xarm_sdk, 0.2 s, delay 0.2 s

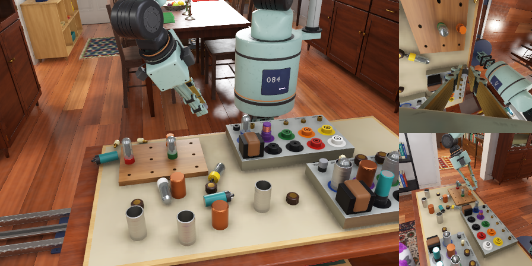R 561 -397 170, -36 42 -83, -91 3 41, 20. Base. Camera 1453 -517 617, -85 11 -52, 15 99 -3
arm.set_servo_cartesian([561.4, -397.4, 170.2, 154.0, 22.1, -102.2])
arm.set_gripper_position(98)
base.move(0.0, 0.0, 0.0)

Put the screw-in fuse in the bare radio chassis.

arm.set_servo_cartesian([535.9, -320.7, 161.4, 166.0, 37.8, -97.6])
arm.set_gripper_position(55)
